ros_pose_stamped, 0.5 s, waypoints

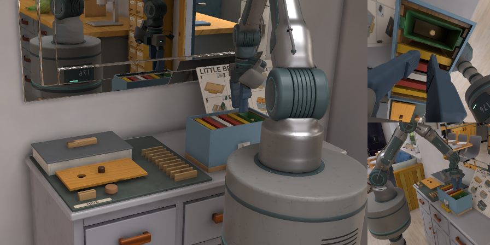R 519 -216 178, -2 -1 -100, -100 -1 2, 19. Base. Camera -911 870 748, 81 -48 -33, -50 -86 3
pose: {position: {x: 0.5190, y: -0.2159, z: 0.1776}, orientation: {x: 0.710, y: -0.704, z: -0.003, w: 0.010}}
gripper: {position: 0.0185}
base: {forward: 0.0000, left: 0.0000, turn_left: 0.000}

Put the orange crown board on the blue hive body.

pose: {position: {x: 0.5259, y: -0.0158, z: 0.1811}, orientation: {x: 0.709, y: -0.705, z: -0.014, w: 0.019}}
base: {forward: 0.0001, left: 0.0002, turn_left: 0.000}
